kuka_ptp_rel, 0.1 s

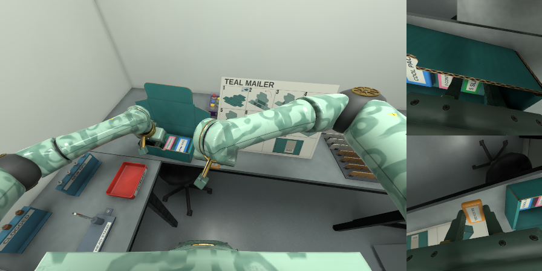R joints 90 18 -97 123 102 -116 158, 375 -40 116, 32 -7 -95, 23 97 0, 35. L joints 60 41 -70 97 78 -89 66, 528 204 17, 29 -6 -96, 23 97 0, 38. Torso joints 358. Base. Head 0 50. Camera 136 0 531, 64 0 -77, 0 -100 0

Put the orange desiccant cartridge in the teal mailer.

R: GRIP(31.7)
L: PTP_REL {A1 2.11, A2 0.78, A3 0.39, A4 1.97, A5 3.08, A6 -2.95, A7 1.80}
